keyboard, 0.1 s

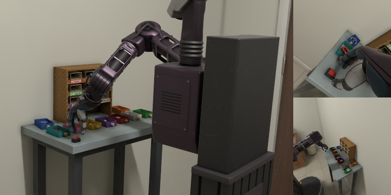R -215 406 1383, 0 100 0, -75 0 67, 33, tips 13 17 105, 20 62 105, 5 62 106, -8 34 56, -18 33 50. Base. Camera 1297, 1 20 98, 100 -5 0

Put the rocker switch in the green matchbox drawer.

> a1 f8 s2 x6 thumb 0 4 -1 index 0 -1 0 middle 0 -2 -1
